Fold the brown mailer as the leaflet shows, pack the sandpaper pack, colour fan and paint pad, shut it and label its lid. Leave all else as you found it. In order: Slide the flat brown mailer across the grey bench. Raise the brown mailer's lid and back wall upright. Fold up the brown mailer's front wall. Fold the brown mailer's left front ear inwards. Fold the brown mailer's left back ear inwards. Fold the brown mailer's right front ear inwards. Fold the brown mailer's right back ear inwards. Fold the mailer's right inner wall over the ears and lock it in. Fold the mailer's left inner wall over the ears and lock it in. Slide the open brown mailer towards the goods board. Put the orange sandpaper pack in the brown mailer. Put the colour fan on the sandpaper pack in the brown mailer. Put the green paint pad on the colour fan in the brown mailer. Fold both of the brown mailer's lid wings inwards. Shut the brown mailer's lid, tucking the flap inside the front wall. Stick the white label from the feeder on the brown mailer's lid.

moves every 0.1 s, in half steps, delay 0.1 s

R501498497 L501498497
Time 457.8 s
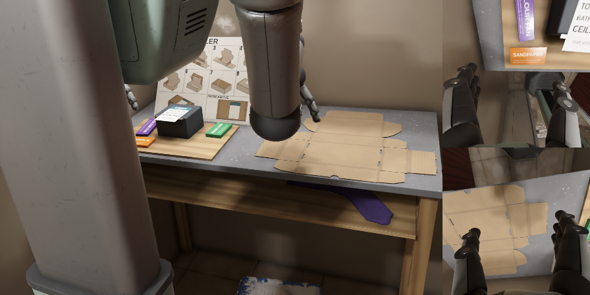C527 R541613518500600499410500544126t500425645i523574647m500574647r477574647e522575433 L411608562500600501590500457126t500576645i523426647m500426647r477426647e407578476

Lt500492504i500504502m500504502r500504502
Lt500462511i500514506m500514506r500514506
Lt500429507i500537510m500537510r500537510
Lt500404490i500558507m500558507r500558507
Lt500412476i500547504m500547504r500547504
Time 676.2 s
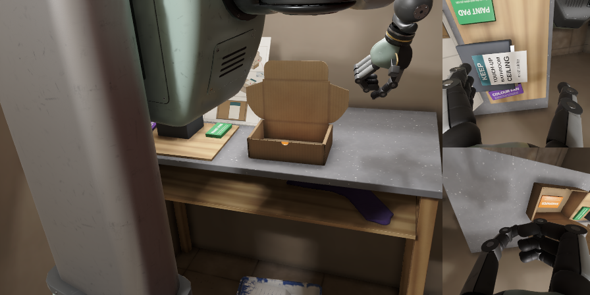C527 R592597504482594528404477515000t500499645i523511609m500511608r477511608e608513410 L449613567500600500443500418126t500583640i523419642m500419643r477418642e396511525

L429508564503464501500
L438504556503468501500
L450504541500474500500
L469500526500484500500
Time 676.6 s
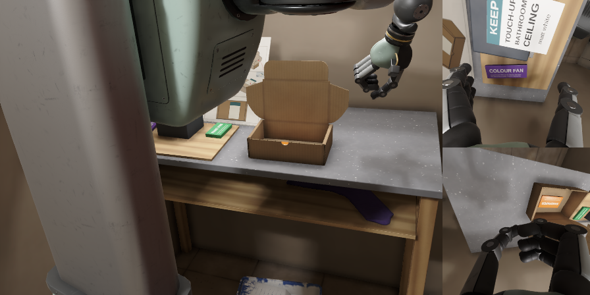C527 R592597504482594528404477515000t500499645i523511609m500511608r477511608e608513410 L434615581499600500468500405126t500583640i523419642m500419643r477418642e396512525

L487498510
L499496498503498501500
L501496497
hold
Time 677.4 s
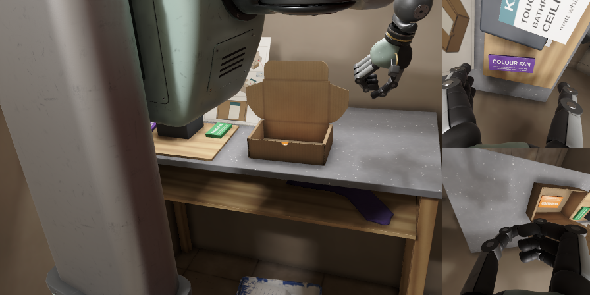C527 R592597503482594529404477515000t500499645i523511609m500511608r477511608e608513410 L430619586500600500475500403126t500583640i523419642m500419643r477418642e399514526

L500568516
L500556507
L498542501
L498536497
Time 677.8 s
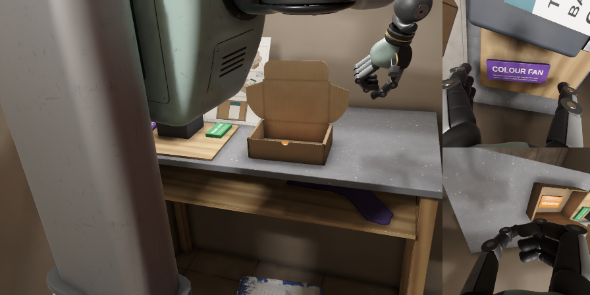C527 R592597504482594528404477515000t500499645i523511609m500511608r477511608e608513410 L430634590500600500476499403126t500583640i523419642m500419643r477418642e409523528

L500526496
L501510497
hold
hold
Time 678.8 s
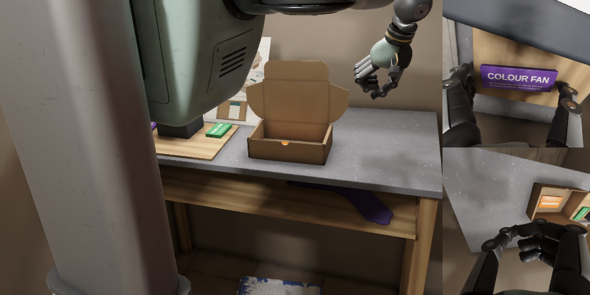C527 R592597504482594528404477515000t500499645i523511609m500511608r477511608e608513410 L430640590500600500476500403126t500583640i523419642m500419643r477418642e412527528

L501496497
hold
Lt500498501m500502501r500502501
Lt500494503i500504502m500506503r500506503
Lt500491504i500508504m500509504r500509504
Lt500489504i500511504m500511503r500511503
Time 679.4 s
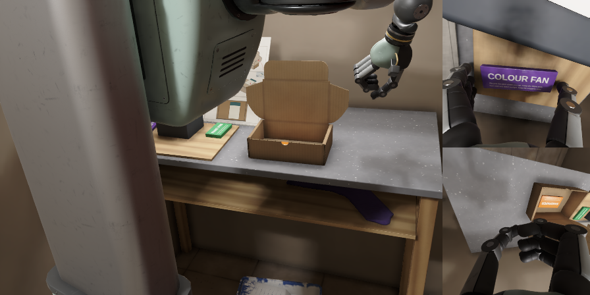C527 R592597504482594528404477515000t500499645i523511609m500511608r477511608e608513410 L430640590500600500476500403126t500581642i523420643m500422644r477421644e412527528

Li500510503m500510502r500510502
Li500508502
Lt500504499i500501501m500502501r500501501
Lt500500501i500502501m500503501r500502501
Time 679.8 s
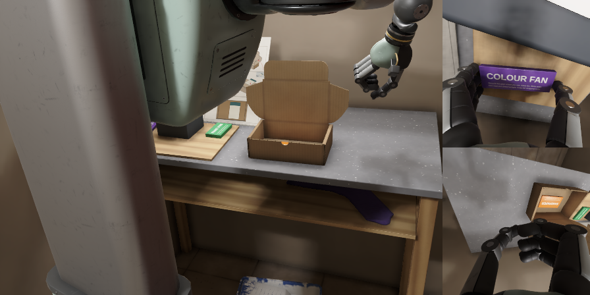C527 R592597504482594528404477515000t500499645i523511609m500511608r477511608e608513410 L430640590500600500476500403126t500575644i523430646m500430646r477431646e412527528

Lt500494503i500505502m500506502r500506502
Lt500491503i500507502m500507502r500507502
Lt500487505i500511501m500511502r500510501
hold
Lt500487505
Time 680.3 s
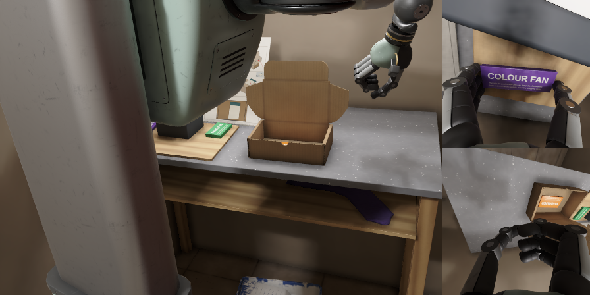C527 R592597503482594528404477515000t500499645i523511609m500511608r477511608e608513410 L430640590500600500476500403125t500575644i523433648m500432647r477435648e412527528

Lt500485505i500507501m500508501r500504500
L500498496i500506501
L500496496
L499474494
L499448491501500502500e476462503
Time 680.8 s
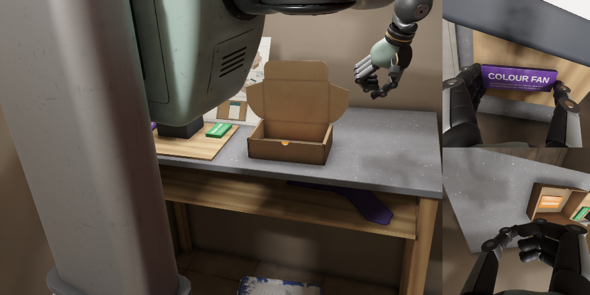C527 R592597503482594528404477515000t500499645i523511609m500511608r477511608e608513410 L430640589500600500476500403124t500576645i523434647m500434646r477436647e412527528

L496422486499500505500t500488504r500504502
L500406481496500509500t500503497i500494499m500493499r500494499
L512404474494506510500r500493499
L515438479
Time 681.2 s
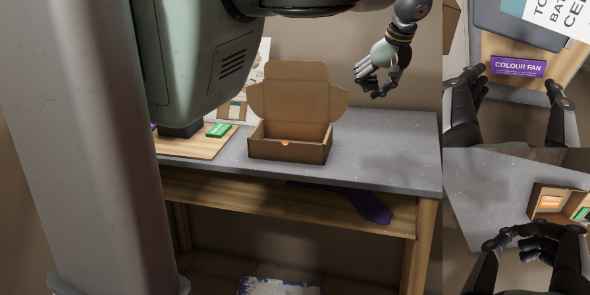C527 R592597504482594528404477515000t500499645i523511609m500511608r477511608e608514410 L430624588496600499475498403105t500563649i523439648m500440648r477439648e405517528

L508476490498504504500
L500498496
hold
hold
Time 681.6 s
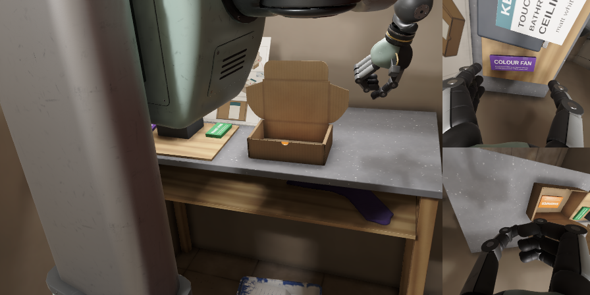C527 R592597503482594528404477515000t500499645i523511609m500511608r477511608e608514410 L431617585492600498472496404117t500568645i523433647m500433647r477434647e404513528

hold
L500496496500502500500t500499500
L499498498500516500500t500496500i500504500m500503500r500504500
L496500500499530498500t500492500i500507500m500507500r500507500
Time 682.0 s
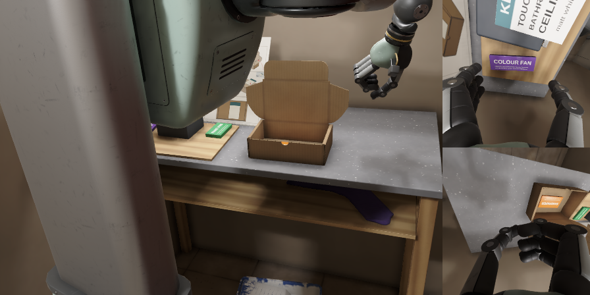C527 R592597503482594528404477515000t500499645i523511609m500511608r477511608e608514410 L431617585492600497471495404117t500568645i523433647m500433647r477433647e404513528

L494502501499536498500t500490500i500510500m500510500r500510500
L492500502499538498500t500495500i500501500m500501500r500501500
L494500501499538498500t500491502i500505501m500504501r500505501
L494500501499536498500t500504500i500502500m500502500r500502500
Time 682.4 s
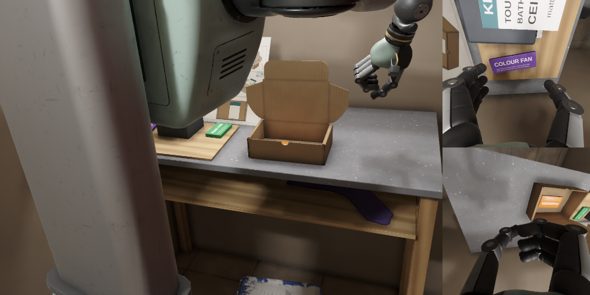C527 R592597504482594528404477515000t500499645i523511609m500511608r477511608e608514410 L430617586493600498448495415101t500559645i523441647m500441647r477441647e403513528

L493502500499536498500t500501500i500504500r500504500
L494500501501536497500t500500498i500503499m500503499r500503499
L494500501501538497500t500497499m500503500
L493500500499538498500i500500499m500501500
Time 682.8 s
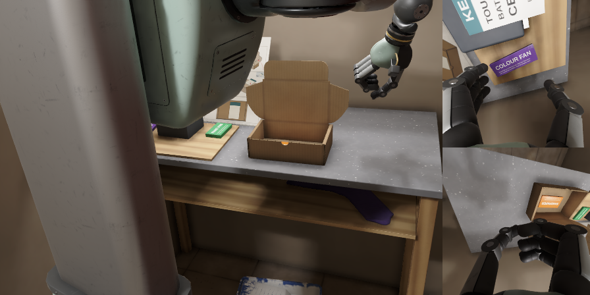C527 R592597504482594528404477515000t500499645i523511609m500511608r477511608e608514410 L429618587495600500427496432098t500560646i523444647m500443647r477445647e402513528

L493500500499538498500t500487501i500506501m500507501r500507501
L494500501499536498500t500500499i500500501m500501500r500500501
L494500501499536498500t500500499i500499500r500499500e511494507
L495500503499538498500t500504499
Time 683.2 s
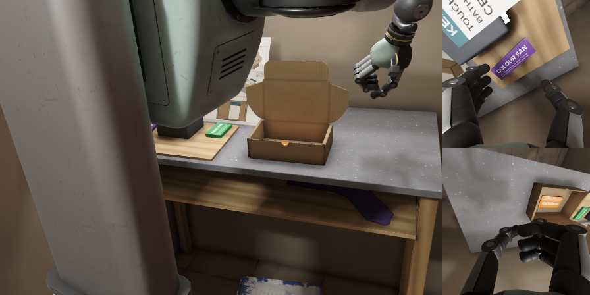C527 R592597504482594528404477515000t500499645i523511609m500511608r477511608e608514410 L427619588496600500410497456087t500552646i523448647m500448647r477449647e401512527

L494502501500538500500t500502500
L496506500500536500500
L497508499499536498500e507516500
L496512498499536498500e507514500
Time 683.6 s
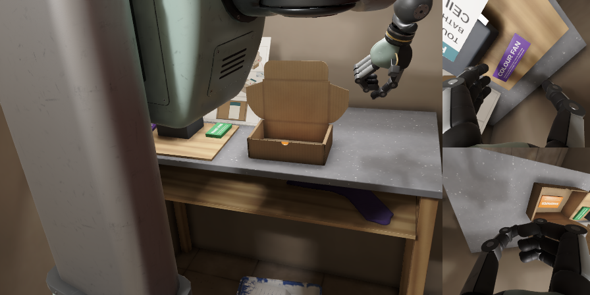C527 R592597504482594528404477515000t500499645i523511609m500511608r477511608e608514410 L426620589497600500401497483092t500556645i523445647m500446647r477446647e402511528

L496516498499536498500
L502518499501538497500i500501500
L502520496499536498500
L500518496499532498500e514518503
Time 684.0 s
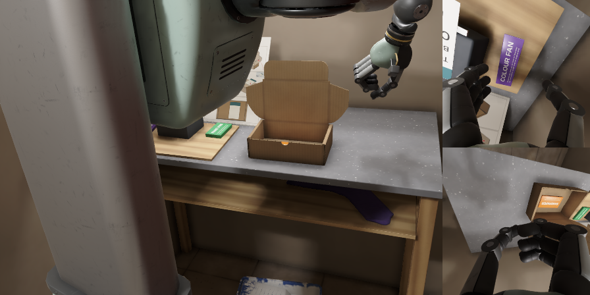C527 R592597504482594528404477515000t500499645i523511609m500511608r477511608e608514410 L426624589499600500401499512092t500556645i523445646m500446647r477446647e403513528

L501510497500520500500e509520499
L500502496500506500500e507512500
Le508504502
hold
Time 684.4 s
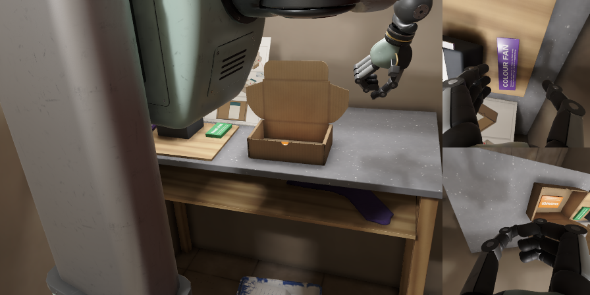C527 R592597504482594528404477515000t500499645i523511609m500511608r477511608e608514410 L426627589500600500404500527092t500556645i523446646m500446647r477446647e404516528

L501500497
L502518496
L503538493500502500500
L503546493
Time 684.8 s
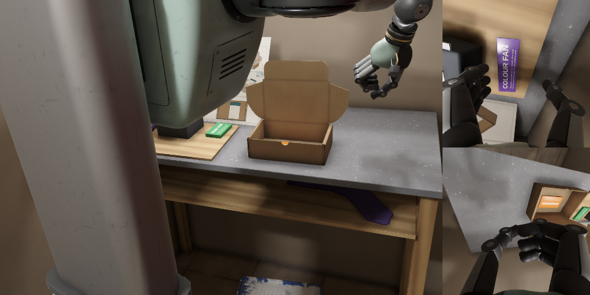C527 R592597503482594529404477515000t500499645i523511609m500511608r477511608e608514410 L426630589500600500404500527092t500556645i523446646m500446647r477446647e404517528

L502540496
L501532497
L500524496503502501500
L500512496
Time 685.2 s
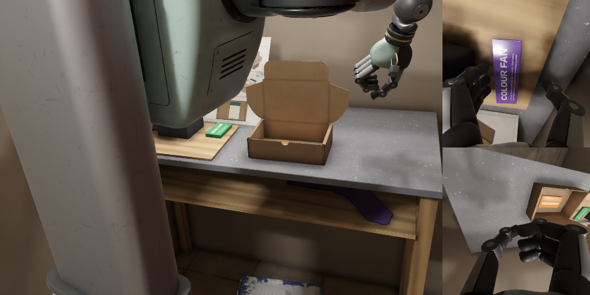C527 R592597504482594528404477515000t500499645i523511609m500511608r477511608e608514410 L426639588500600499404500528092t500556645i523446646m500446647r477446647e409523528

L500502496
Lm500499500
hold
Lt500498500i500502500m500501500r500502500
Lt500494500i500506500m500505500r500505500
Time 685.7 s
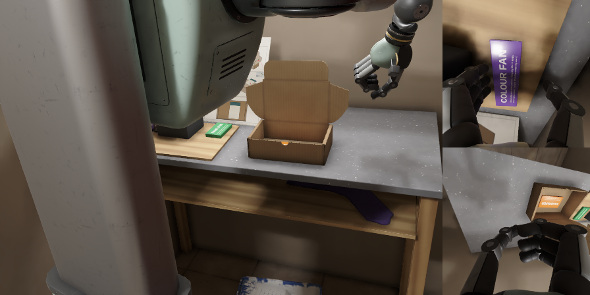C527 R592597503482594529404477515000t500499645i523511609m500511608r477511608e608514410 L426640588500600500404500528092t500556645i523446646m500446647r477446647e409524528

Lt500491500i500509500m500508500r500509500
Lt500489500i500511500m500511500r500511500
Lt500491500i500512500m500512500r500512500
Lt500493500i500513500m500512500r500512500
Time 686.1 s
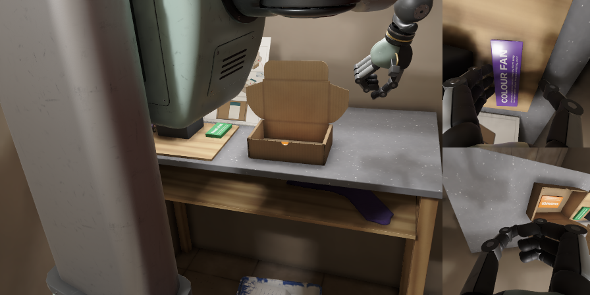C527 R592597503482594528404477515000t500499645i523511609m500511608r477511608e608514410 L427640588501600500404501528077t500548645i523454646m500453646r477455646e409524528

Lt500495500i500513500m500512500r500512500
Lt500495500i500512500m500512500r500512500
Lt500493500i500512500m500512500r500512500
Lt500491500i500511500m500512500r500506500
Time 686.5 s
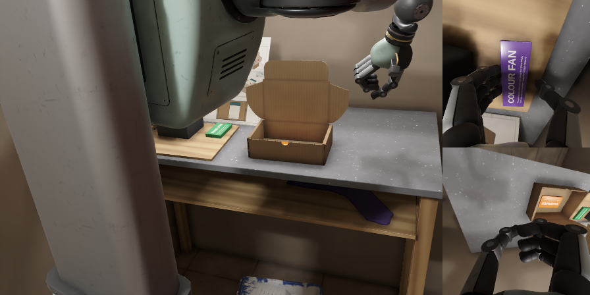C527 R592597503482594529404477515000t500499645i523511609m500511608r477511608e608514410 L427640588501600500404501528059t500542645i523467646m500465646r477468647e409524528

Lt500489500i500505500m500505500r500505500
Lt500488500i500504500m500505500r500504500
Lt500499500i500501500m500501500r500501500
Lt500497498i500504499m500504499r500503499
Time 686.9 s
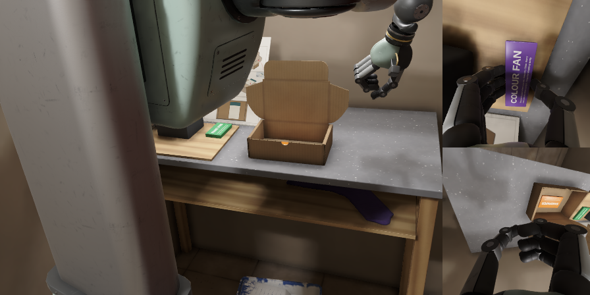C527 R592597503482594529404477515000t500499645i523511609m500511608r477511608e608514410 L427640588500600500404500528042t500533645i523473646m500473647r477474647e409524528

Lt500492498i500507499m500506499r500506499
Lt500488497r500507498
Li500507499m500505499
Lt500487497i500508498m500506498r500508498
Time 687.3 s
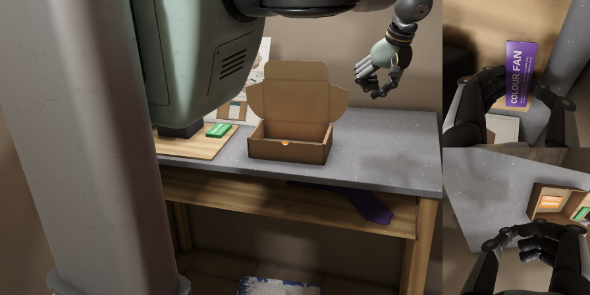C527 R592597503482594529404477515000t500499645i523511609m500511608r477511608e608514410 L427640588500600500404500528041t500533645i523474646m500474646r477475646e409524528

hold
Lm500506499
hold
L499496498
L498478497
L500454496
L500428493500498500500
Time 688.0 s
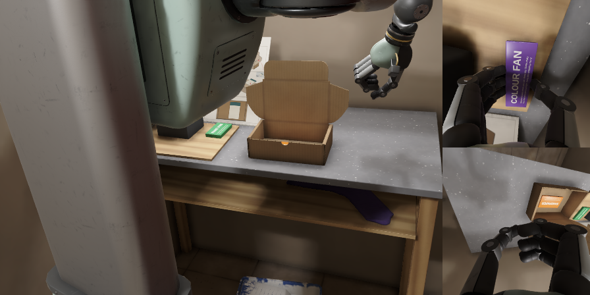C527 R592597504482594528404477515000t500499645i523511609m500511608r477511608e608514410 L426639588500600500404500528040t500533645i523475646m500475646r477475646e408523528

L503412489499498503500
L511402479498498508500e487442501
L524406470496492512500e500450504
L545436459496480509500e508472505
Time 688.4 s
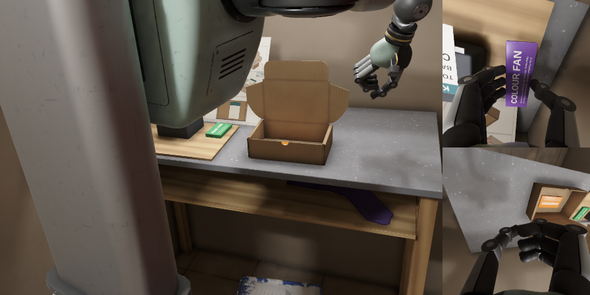C527 R592597503482594528404477515000t500499645i523511609m500511608r477511608e608514410 L427621586497600500404497528040t500533645i523475646m500475646r477475646e401512527

L567468448499468505500e513490506
L575488446500462500500e515500505
L578494447501462497500e517502509
L575498446501462497500
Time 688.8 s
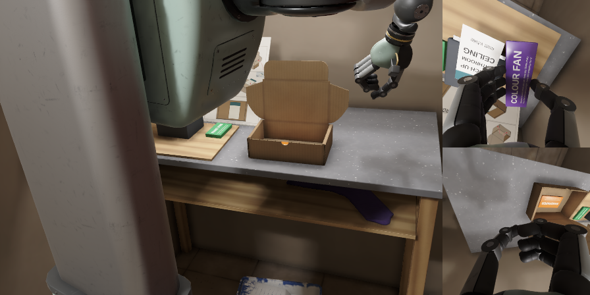C527 R592597504482594528404477515000t500499645i523511609m500511608r477511608e608513410 L439612577493600498400494507040t500533645i523475646m500475646r477475646e401508527

L576496448502462499500
L575494450502462499500
L576498448502460496500
L575498446502462496500
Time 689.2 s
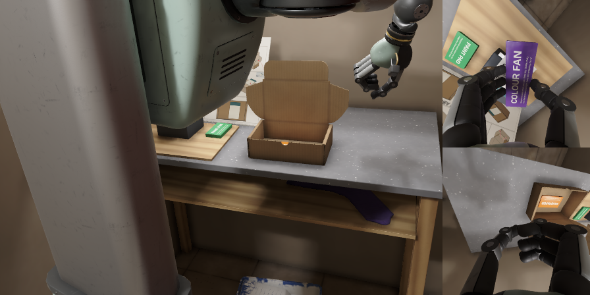C527 R592597504482594529404477515000t500499645i523511609m500511608r477511608e608514410 L456612566495600498403495478040t500533645i523475646m500475646r477475646e404509529

L576496448501462497500e542506512
L574496449501462497500e544506511
L576496448502462496500e547508512
L574498449503462498500e550512510
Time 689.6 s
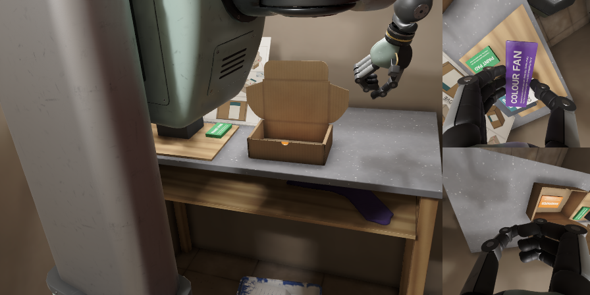C527 R592597504482594529404477515000t500499645i523511609m500511608r477511608e608513410 L472611555497600498413497451040t500533645i523475646m500475646r477475646e411511530

L577496449503462498500e556512508
L585498447501462497500e571508509
L593500449501464497500e583496506
L598500453503468498500e595500504
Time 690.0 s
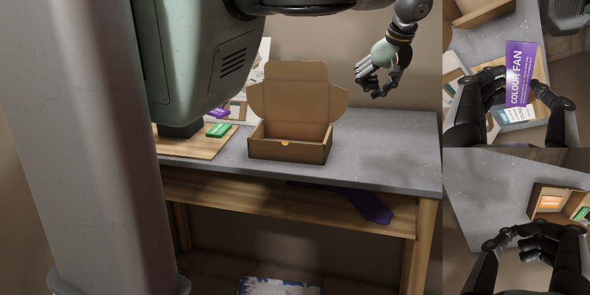C527 R592597504482594529404477515000t500499645i523511609m500511608r477511608e608514410 L489611544499600499430499428040t500533645i523475646m500475646r477475646e423513532

L600500457503472498500e598506497
L599504459502476499500e599514490
L602506464501480497500e605516484
L602506467499484498500
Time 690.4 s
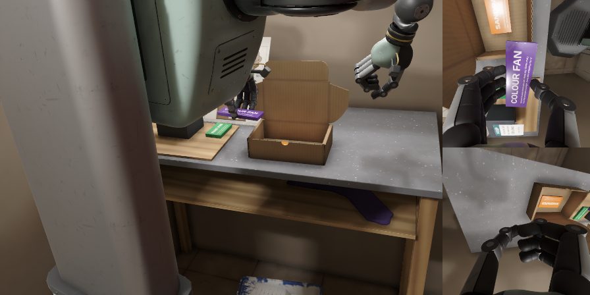C527 R593597503482594529404477515000t500499645i523511609m500511608r477511608e608513410 L512612534500600500448500415040t500533645i523475646m500475646r477475646e443513532

L603506469500484500500
L596516473502486499500
L587522478502488499500
L560532487
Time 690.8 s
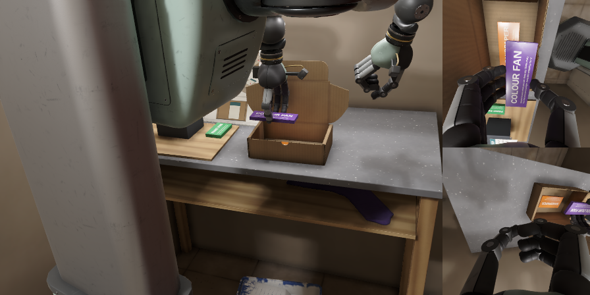C527 R593597503482594529404477515000t500499645i523511609m500511608r477511608e608514410 L534615528500600500459500409040t500533645i523475646m500475646r477475646e465517525

L533536497
L510526501
hold
hold
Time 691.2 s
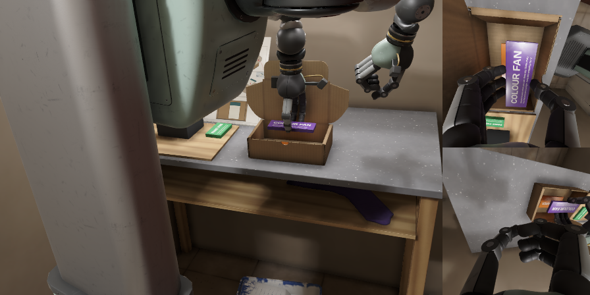C527 R593597503481594529404476515000t500499645i523511609m500511608r477511608e608514410 L544622526499600500461499408040t500533645i523475646m500475646r477475646e476522519

hold
L497498499502500499500
hold
L498512504
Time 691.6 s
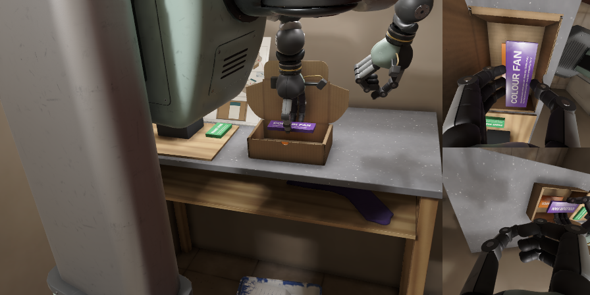C527 R593597503481594529404477515000t500499645i523511609m500511608r477511608e608513410 L544622526500600500461500408040t500533645i523475646m500475646r477475646e476522519

L496536509
L494554510e518528483
L495558508e518530480
L497550502
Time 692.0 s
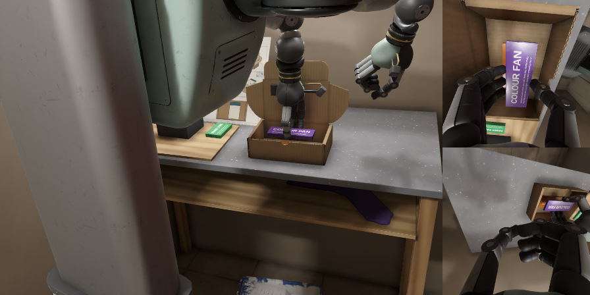C527 R593597503482594529404477515000t500499645i523511609m500511608r477511608e608514410 L543630528500600500461500408040t500533645i523475646m500475646r477475646e477526517

L497536499
L499520498
L497508499
hold
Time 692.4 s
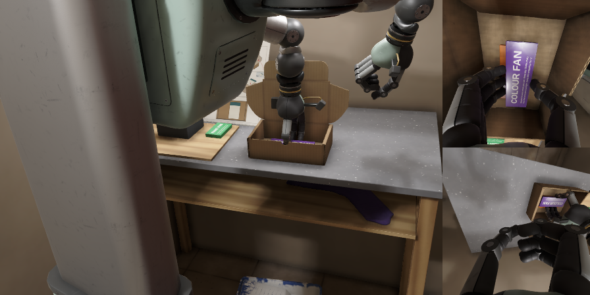C527 R593597503481594529404476515000t500499645i523511609m500511608r477511608e608514410 L544638528500600500461500408040t500533645i523475646m500475646r477475646e480531514

hold
hold
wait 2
L493498500
hold
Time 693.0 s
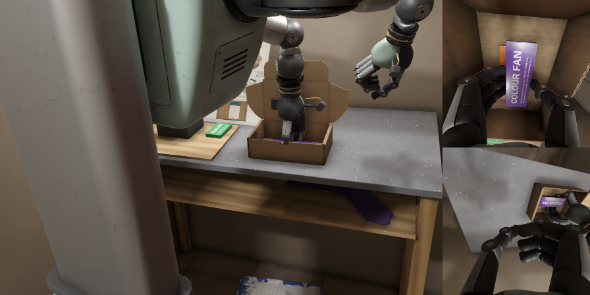C527 R593597503481594529404476515000t500499645i523511609m500511608r477511608e608514410 L544639528500600500461500408040t500533645i523475646m500475646r477475646e480531514

hold
hold
L497500499t500493499i500504499m500504499r500504499
Lt500499500i500501500m500501500r500501500
Lt500501500i500499500m500499500r500499500
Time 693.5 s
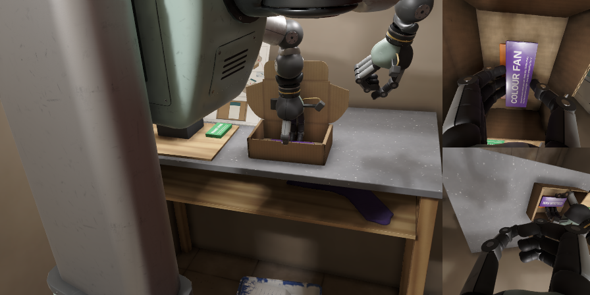C527 R593597503481594529404476515000t500499645i523511609m500511608r477511608e608514410 L543639529500600500461500408040t500533645i523475646m500475646r477475646e479531514

hold
Lt500501500i500499500m500499500r500499500
L496494498t500501500i500499500m500498500r500499500
L495472496t500505500i500495500m500495500r500496500
L491446493t500509500i500489500m500488500r500489500
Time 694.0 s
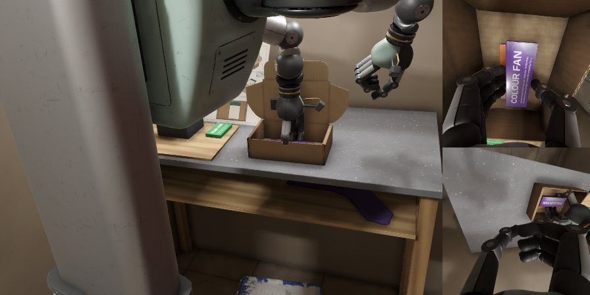C527 R593597503481594529404476515000t500499645i523511609m500511608r477511608e608514410 L543639528500600500461500408044t500535645i523473646m500473646r477473646e479531514

L482424485500506500500t500508500i500489500r500488500
L470416481500512500500t500504500r500491500e462448534
L459432490498522501500t500501500e460452531
L447458501498530501500t500498500
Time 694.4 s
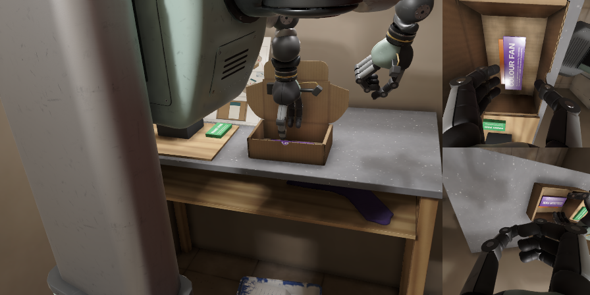C527 R593597503481594529404476515000t500499645i523511609m500511608r477511608e608514410 L540624526500600501457501410062t500542645i523463646m500463646r477463647e472522521

L442478509498534501500
L445488514498536501500
L445496514498536501500t500499500
L445496514498536501500
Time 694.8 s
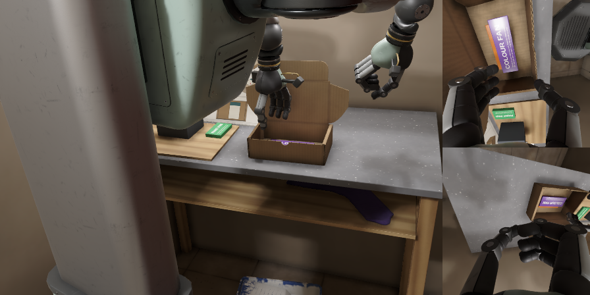C527 R593597503481594529404476515000t500499645i523511609m500511608r477511608e608514410 L529618528500600501436501423062t500541645i523462646m500462646r477461647e461517527

L445496514498536501500
L445494514500536500500
L445494514500536500500e462482511
L445496517500536500500
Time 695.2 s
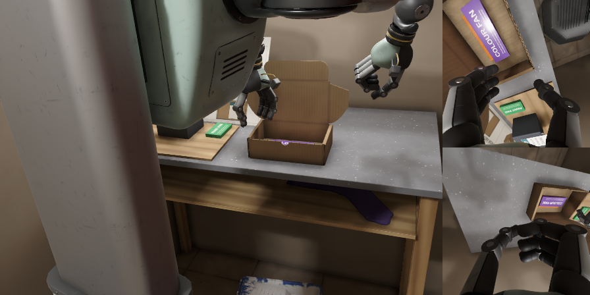C527 R593597503481594529404476515000t500499645i523511609m500511608r477511608e608514410 L517617531501600500417501444061t500541645i523462646m500462646r477461647e450514530

L449496519500536500500
L451496523499534503500
L453496526498534501500
L456498531500536500500
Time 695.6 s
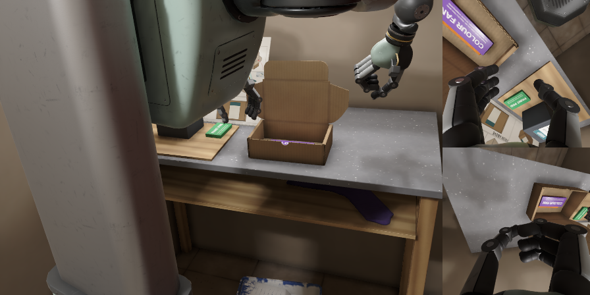C527 R592597503482594529404477515000t500499645i523511609m500511608r477511608e608514410 L506617536500600500405500468061t500541645i523462646m500462646r477461647e440510532

L460498538500536500500
L460498542500536500500
L464500549500536500500e488488503
L467502554501536502500e500488500
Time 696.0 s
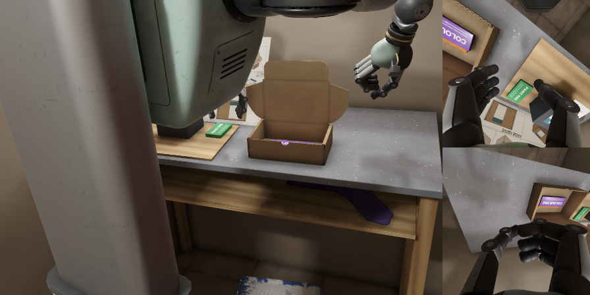C527 R592597503482594529404477515000t500499645i523511609m500511608r477511608e608514410 L497616544501600500400501495061t500541645i523462646m500462646r477461647e433508533

L471502557501536502500
L476508557500536500500
L488520558500536500500
L499534557501534502500
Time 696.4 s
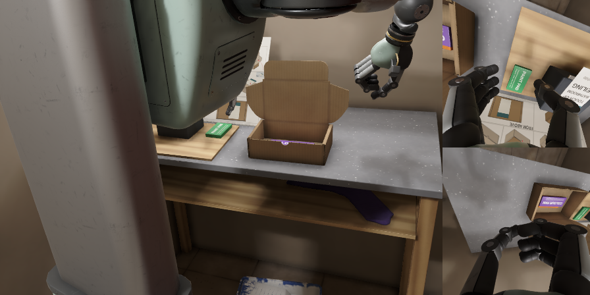C527 R593597503482594529404477515000t500499645i523511609m500511608r477511608e608514410 L491618557500600500403500522061t500541645i523462646m500462646r477461647e432507533

L509536546503528501500
L511530531502520499500e535538496
L505518513502510499500
hold
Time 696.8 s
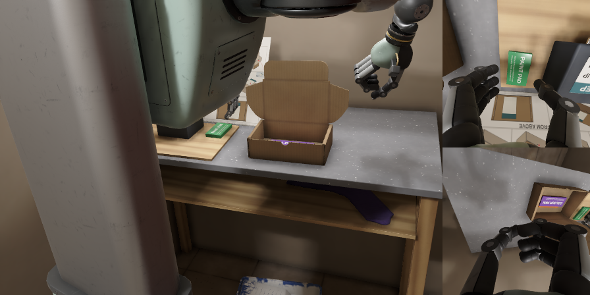C527 R593597504482594529404477515000t500499645i523511609m500511608r477511608e608514410 L493626567500600499410500543061t500541645i523462646m500462646r477461647e440512532

hold
L499496498500500500500
hold
hold
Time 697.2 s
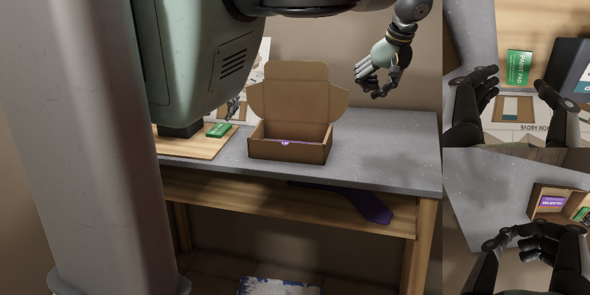C527 R592597503482594529404477515000t500499645i523511609m500511608r477511608e608514410 L493627568500600500410500544061t500541645i523462646m500462646r477461647e440513532

hold
hold
L500498496
hold
